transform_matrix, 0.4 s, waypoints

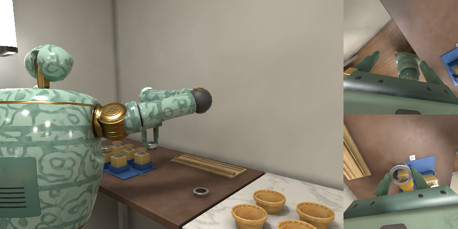R 386 -314 135, -1 -1 -100, -76 64 0, 56. L 481 236 154, 0 -1 -100, 0 -100 1, 110. Base. Camera -772 -491 435, 99 7 -14, 6 -100 -2
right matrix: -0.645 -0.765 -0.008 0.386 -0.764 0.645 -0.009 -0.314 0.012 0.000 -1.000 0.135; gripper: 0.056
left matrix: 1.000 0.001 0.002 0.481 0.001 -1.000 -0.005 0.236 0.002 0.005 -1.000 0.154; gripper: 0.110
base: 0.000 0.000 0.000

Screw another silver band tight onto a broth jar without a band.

right matrix: -0.241 -0.971 0.001 0.419 -0.971 0.241 0.002 -0.267 -0.002 0.000 -1.000 0.125; gripper: 0.046
left matrix: 1.000 0.001 0.002 0.481 0.001 -1.000 -0.006 0.236 0.002 0.006 -1.000 0.154
